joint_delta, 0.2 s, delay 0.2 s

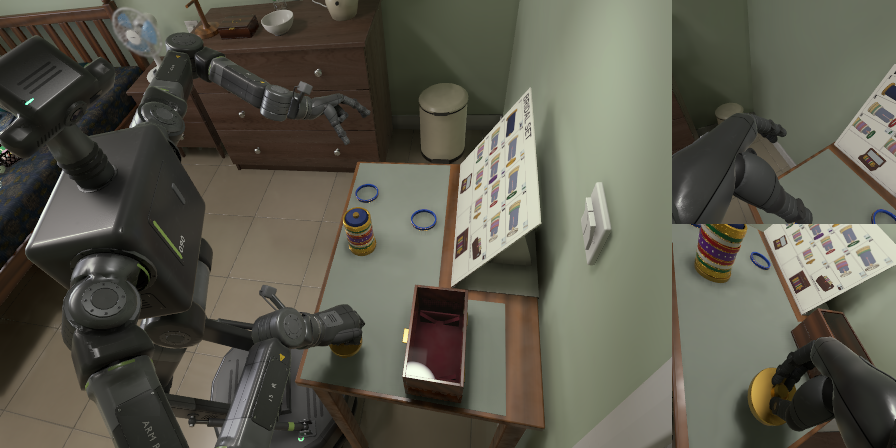R joints 54 63 -85 136 27 -60 58, 330 -157 74, 0 1 -100, 89 46 1, 12, tips 15 32 124, 25 58 125, 5 59 125, -10 41 58, -21 41 52. L joints 44 90 -62 132 17 -56 138, 440 374 203, 58 -35 -74, -58 -81 -8, 95, tips 15 8 124, 24 -101 126, 6 -102 125, -10 -40 66, -21 -39 60. Torso joints 335. Camera 430 -557 915, -8 64 -76, 98 -9 -18

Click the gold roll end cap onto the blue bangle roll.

R584309534482569308568488t501522492i497488495m500489495r499501499l500501498 L499499499499498501502499t500500500i500500500m500500500r500500500l500500500 T501
